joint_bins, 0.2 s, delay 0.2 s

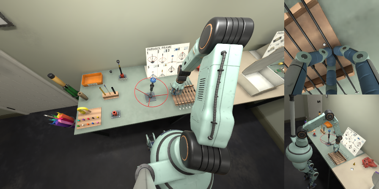R joints 19 44 109 -2 29 -48, 369 -159 33, -18 0 -98, 85 51 -16, 2, tips 0 -8 146, 10 6 147, -7 3 146. Torso joints 283. Base. Camera 35 199 774, 45 -8 -89, -18 -98 0

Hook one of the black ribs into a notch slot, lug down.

127 116 130 126 136 132 0 128 128 128 128 128 128 128 128 128 128 128 128 128
